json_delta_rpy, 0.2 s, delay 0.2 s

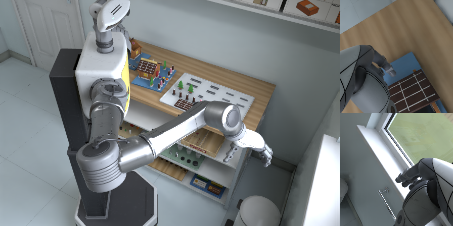R 543 -442 496, 0 0 -100, 100 0 0, 104, tips 9 -10 133, 25 112 135, 7 113 135, -11 113 131. L 12 947 139, 56 -15 -81, 72 -40 57, 54, tips 11 -3 134, 17 -98 135, 7 -47 80, -11 -43 70. Base. Camera 251 -1039 1265, 5 72 -69, 100 -3 4

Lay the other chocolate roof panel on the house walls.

{"right": {"position": {"x": 0.3, "y": 0.4, "z": 0.0}}, "left": {"position": {"x": 0.4, "y": 0.7, "z": 9.6}}}
